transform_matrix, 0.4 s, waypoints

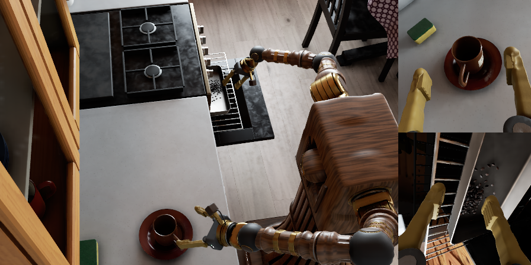R 264 -680 669, 50 0 -86, 86 0 50, 53. L 559 162 1076, 69 -47 -55, -56 -83 0, 100. Camera 615 691 2330, -8 -56 -83, -99 14 0
right matrix: -0.002 0.863 0.504 0.264 1.000 0.004 -0.003 -0.680 -0.005 0.504 -0.863 0.669; gripper: 0.053
left matrix: 0.455 -0.559 0.693 0.559 -0.303 -0.829 -0.470 0.162 0.837 0.004 -0.547 1.076; gripper: 0.100

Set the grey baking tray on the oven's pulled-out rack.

right matrix: -0.004 0.863 0.505 0.220 1.000 0.003 0.002 -0.679 0.000 0.505 -0.863 0.726; gripper: 0.060
left matrix: 0.454 -0.558 0.694 0.559 -0.303 -0.830 -0.469 0.162 0.838 0.003 -0.546 1.076
